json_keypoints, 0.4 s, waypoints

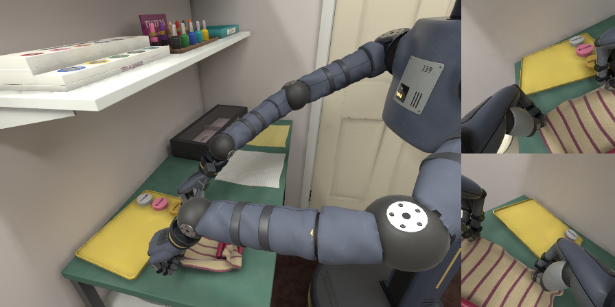R 693 83 505, -6 22 -97, 100 -3 -7, 0, tips 14 41 124, 18 53 126, 4 49 126, -12 47 122, -28 49 109. L 707 235 507, -9 -20 -98, -99 9 7, 0, tips 17 -40 125, 17 -51 125, 4 -48 126, -13 -47 122, -28 -49 109. Base. Camera 524 623 1021, 8 -86 -50, -100 -6 -6
{"right": {"points": [699.9, 57.5, 622.4, 683.0, 83.7, 506.1, 702.9, 83.0, 504.8], "thumb": [13.5, 40.6, 124.2], "index": [18.4, 52.6, 126.1], "middle": [4.0, 49.2, 125.8], "ring": [-12.5, 47.2, 121.7], "little": [-27.6, 48.9, 109.1]}, "left": {"points": [717.5, 259.0, 624.0, 696.9, 235.8, 507.6, 716.8, 233.9, 506.2], "thumb": [16.6, -40.3, 124.8], "index": [16.9, -50.6, 125.3], "middle": [3.9, -47.9, 126.1], "ring": [-12.9, -47.3, 121.5], "little": [-28.0, -49.3, 109.2]}, "base": [0.0, 0.0, 0.000]}

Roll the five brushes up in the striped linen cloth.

{"right": {"points": [699.9, 57.2, 622.7, 683.0, 83.3, 506.3, 702.9, 82.7, 505.0], "thumb": [17.8, 64.3, 113.8], "index": [19.6, 34.4, 118.7], "middle": [4.7, 42.3, 122.2], "ring": [-12.5, 47.4, 121.7], "little": [-27.8, 48.7, 109.1]}, "left": {"points": [717.4, 259.1, 624.1, 696.8, 235.9, 507.7, 716.6, 234.1, 506.3], "thumb": [17.6, -65.2, 113.8], "index": [19.2, -35.8, 119.6], "middle": [4.3, -40.5, 121.7], "ring": [-12.9, -47.5, 121.5], "little": [-27.9, -49.5, 109.2]}}
